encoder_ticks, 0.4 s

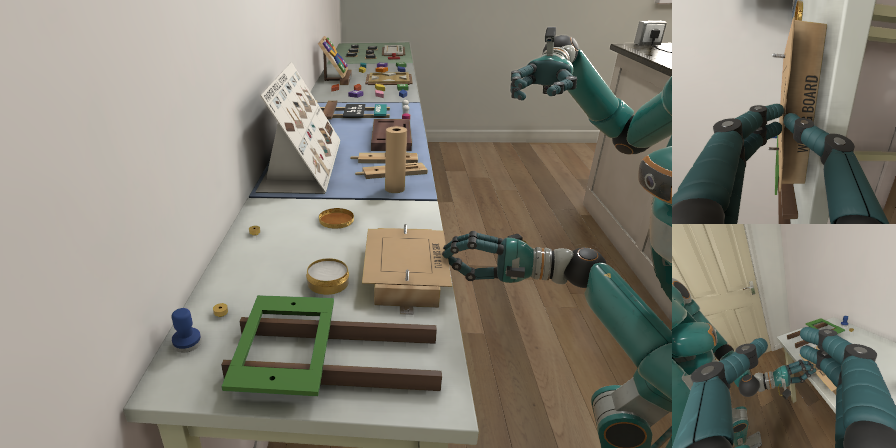R joints 9 50 37 133 126 -68 58, 329 -223 325, 31 94 -13, 94 -32 -6, 36, tips 0 -27 145, 12 26 146, -12 26 146. L joints 28 6 -59 98 -69 -64 80, 466 -57 44, 99 -10 -5, -5 -3 -100, 0, tips 0 8 146, 12 -8 147, -12 -9 147. Torso joints 456. Base. Camera 506 781 563, 19 -86 -48, -98 -20 -3
2145,2621,2464,3562,3479,1272,2704,36,0,-27,145,12,26,146,-12,26,146,2361,2121,1378,3168,1258,1325,2963,0,0,8,146,12,-8,147,-12,-9,147,456,0,0,2048

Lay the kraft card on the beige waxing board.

2239,2690,2382,3459,3433,1176,2554,36,0,-27,146,12,25,146,-12,25,146,2324,2130,1362,3224,1257,1307,2925,15,0,19,146,12,-18,147,-12,-18,147,456,0,0,2048
